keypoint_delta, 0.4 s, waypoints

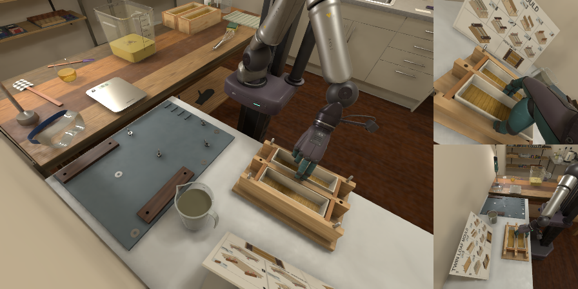R 302 526 368, -1 100 0, -56 -1 -83, 59, tips 15 8 125, 24 82 126, 7 82 125, -10 43 56, -22 42 51. Base. Camera 625, 4 76 65, 100 -5 0

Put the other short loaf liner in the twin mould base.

R500502501502500504496499495t500497500i500504500m500503500r500499500l501499501
